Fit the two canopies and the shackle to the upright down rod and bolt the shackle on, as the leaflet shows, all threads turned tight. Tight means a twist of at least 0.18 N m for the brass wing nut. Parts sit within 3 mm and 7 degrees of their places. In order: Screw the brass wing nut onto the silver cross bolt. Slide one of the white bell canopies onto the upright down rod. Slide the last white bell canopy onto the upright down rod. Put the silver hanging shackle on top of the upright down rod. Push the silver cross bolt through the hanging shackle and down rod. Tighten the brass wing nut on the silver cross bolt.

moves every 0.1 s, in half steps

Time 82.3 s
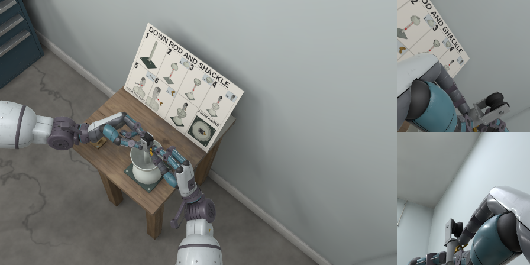C564 R499786367424493565527406520003t522542653i524575655m509554592e527810220 L486786376582499443443500418000t522454653i525429654m509444579e318760378

R514496496588500428500i499499500
R513498497595498423500t500500501
R509498495596498421500t500499500i500501500
R511496493596498419500i500501500
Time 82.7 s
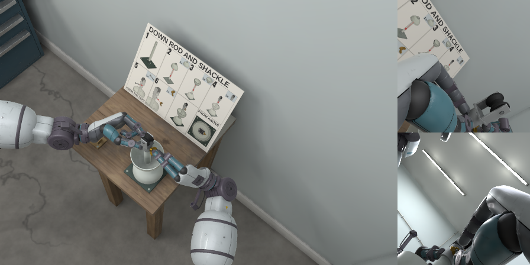C564 R502785365421492561474415455002t522542653i524574655m509554592e529804240 L486786376582499443443500418000t522454653i525430654m509444579e318760378

R511494493596498419500
R505494497595496417500
R500496500595498417500
R500496500595498417500
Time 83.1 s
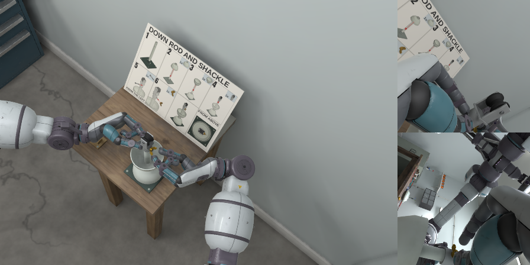C564 R503785364419497558443484419003t522541653i524575655m509554592e536793249 L486786376582499443443500418000t522454653i525430654m509444579e318760378

R500496497593498419500
R501494496593500419500 Lt503484495
R500496497595500420500
R498498496595502420500
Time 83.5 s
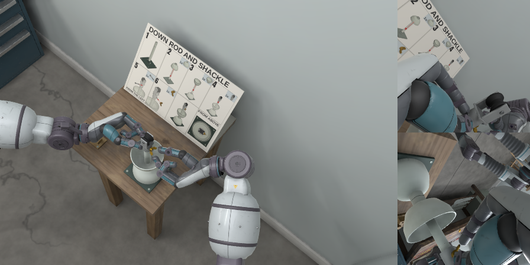C564 R503785364419504558458565437003t522541653i524575655m509554592e542788241 L486786376582499443443500418000t522454653i525429654m509444579e318760378

R498500496595502420500
R498498496595502423500
R489498504570502444500
R477498515
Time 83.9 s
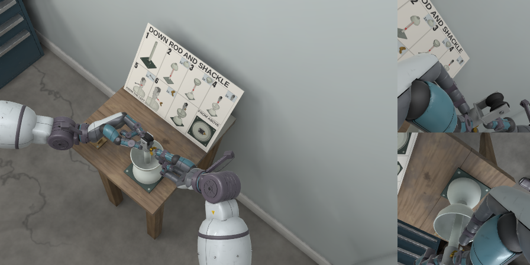C564 R502785364422508562502599490003t522541653i524575655m509554592e545790225 L486786376582499443443500418000t522454653i525429654m509444579e318760378

R479500519482502516500
R489502514437502551500
R499500507409502572500
R503500503401500579500
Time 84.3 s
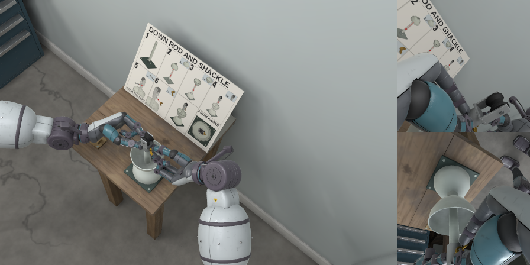C564 R499784366421507561477589460004t521541653i524575655m509554592e544788236 L485786376582499443443500418000t522454653i525429654m509444579e318760378

R503500503402498580500i500499500
R500502503402498580500t501501501
R500502503402498580500
R500504503404498581500
